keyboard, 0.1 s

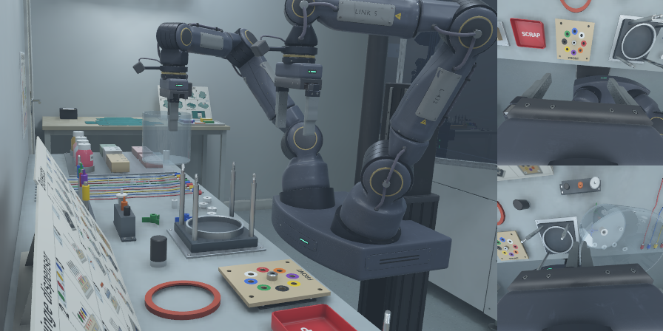R -187 155 1256, 0 100 0, -38 0 92, 3. L 96 106 968, 0 100 0, -38 0 93, 110. Base. Camera 432, 1 19 98, 100 -5 0

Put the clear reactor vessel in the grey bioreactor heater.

R> d13 r12 s12 x3 L> d9 f7 s20
